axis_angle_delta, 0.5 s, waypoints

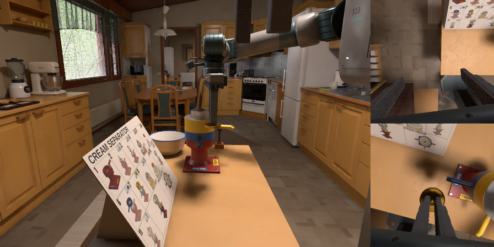R 527 -172 253, 0 0 -100, -1 -100 0, 11. L 554 321 494, 0 0 -100, 0 -100 0, 128. Base. Camera 674 667 449, -6 -97 -24, -100 6 -1

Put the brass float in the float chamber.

right position: 2.4 -17.6 6.0; rotation: -0.95 0.29 -0.11 0.2; gripper: 0.0
left position: 0.0 -0.1 0.0
base: 0.0 0.0 0.0
